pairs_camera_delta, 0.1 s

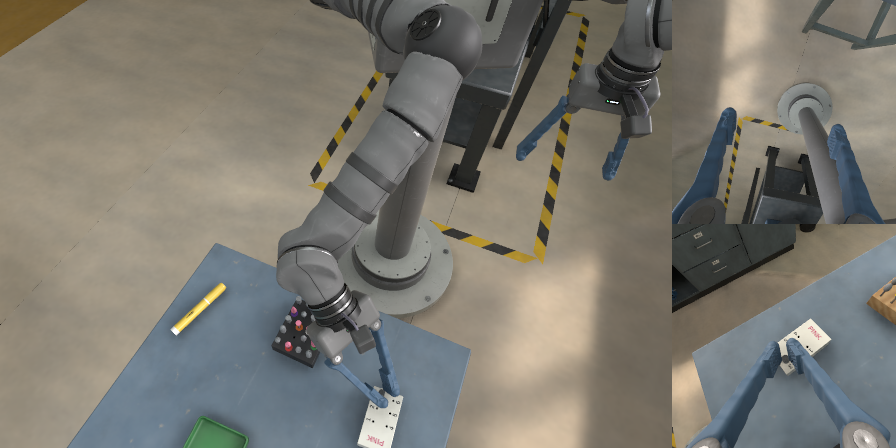R 75 262 635, 46 84 28, -76 54 -37, 9. L 384 -107 682, 0 56 83, -95 -26 17, 124. Camera 734, 0 -56 -83

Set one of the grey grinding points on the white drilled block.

R: position x=+0 y=+1 z=+2 rotation rx=+0.0 ry=+0.0 rz=+0.1 grip=+4 | L: position x=+0 y=+0 z=+0
